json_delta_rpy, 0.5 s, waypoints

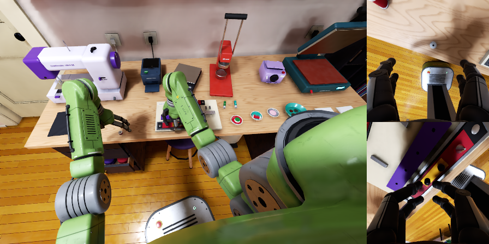R 503 -129 48, -5 13 -99, -92 -38 0, 19, tips 18 -18 146, 18 17 146, -18 17 147, -18 -17 146. L 535 146 95, 0 0 -100, 0 -100 0, 126, tips 18 74 147, 18 -74 147, -18 -74 147, -18 74 147. Camera 99 -26 694, 51 -21 -84, -37 -93 0

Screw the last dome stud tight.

{"right": {"position": {"x": -8.9, "y": -7.5, "z": -6.8}, "rotation": {"roll": 0.2, "pitch": 0.3, "yaw": 41.8}, "thumb": {"thumb_x": 0.0, "thumb_y": -0.1, "thumb_z": 0.0}, "index": {"index_x": 0.0, "index_y": -0.2, "index_z": 0.0}, "middle": {"middle_x": 0.0, "middle_y": -0.1, "middle_z": -0.5}, "ring": {"ring_x": 0.0, "ring_y": -0.3, "ring_z": 0.1}}, "left": {"position": {"x": -0.1, "y": 0.1, "z": 0.0}}}
